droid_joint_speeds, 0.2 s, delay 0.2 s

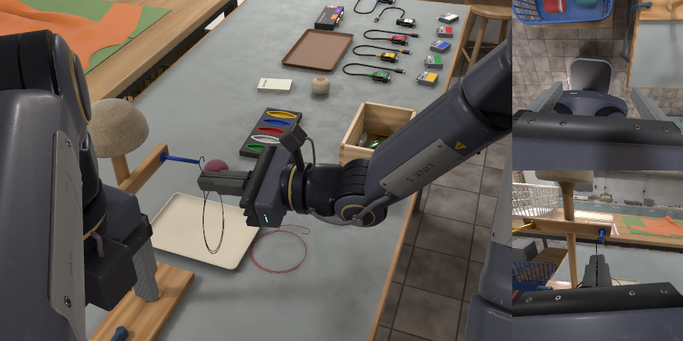R joints 69 15 31 125 118 48 2, 492 -382 226, 98 14 -14, 16 -97 16, 0. L joints -51 29 -4 73 -12 93 48, 374 -49 348, 0 0 -100, 0 -100 0, 110. Torso joints 502. Camera 125 118 721, 39 -68 -61, -88 -47 -5

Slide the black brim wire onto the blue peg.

[-0.17, 0.17, 0.01, -0.16, 0.15, -0.14, -0.14, 1.00, 0.00, 0.00, 0.00, 0.00, 0.00, 0.00, 0.00, 0.00, 0.000]
